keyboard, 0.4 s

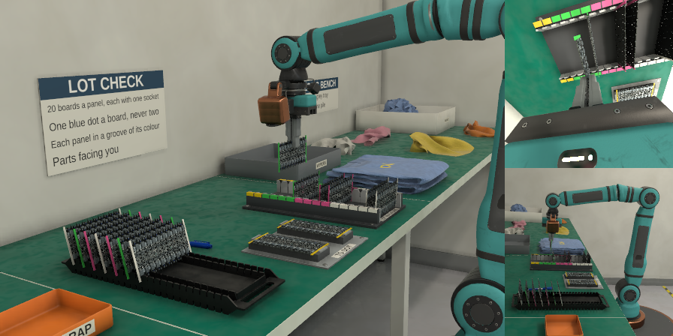R 98 234 1437, 0 100 -1, 84 0 -54, 4. Camera 407, -1 20 98, 100 3 0

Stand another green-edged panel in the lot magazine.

> d7 f39 w11 x4
